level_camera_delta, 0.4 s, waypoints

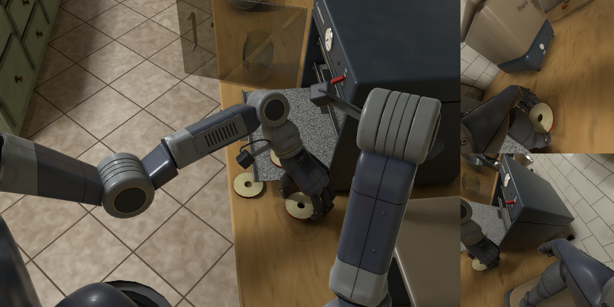R 228 527 387, 0 100 0, 65 0 76, 96, tips 15 -12 123, 21 106 124, 4 106 125, -13 107 122, -28 104 102. L 144 781 485, 1 100 -1, -76 1 65, 63, tips 15 -7 124, 21 -85 126, 4 -86 125, -12 -80 122, -28 -82 109. Camera 807, -1 78 62, 100 1 0

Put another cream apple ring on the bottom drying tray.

R500500500500500500500 L500484500500500500485t500496500i499502500m500501500r500500500l500500500
